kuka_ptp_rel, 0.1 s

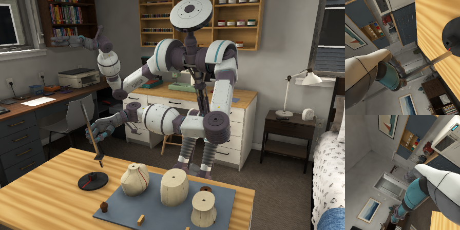R joints 32 53 27 137 -147 65 -60, 604 -450 674, 87 49 6, 49 -87 2, 119, tips 21 -14 152, 30 130 154, 6 130 155. L joints 78 24 -84 110 -17 -70 2, 754 -92 258, 90 38 -22, -39 92 -3, 5, tips 21 -44 153, 30 -69 155, 6 -70 155. Torso joints 512. Camera 1344 821 754, -74 -57 -35, -60 80 -2

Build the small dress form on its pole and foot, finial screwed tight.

R: PTP_REL {A1 -0.10, A2 -0.06, A3 -0.02, A4 0.02, A5 -0.05, A6 -0.02, A7 -0.03}
L: PTP_REL {A1 -0.09, A2 -0.33, A3 -1.47, A4 -0.77, A5 -2.86, A6 2.45, A7 -0.06}
L: GRIP(0.0)
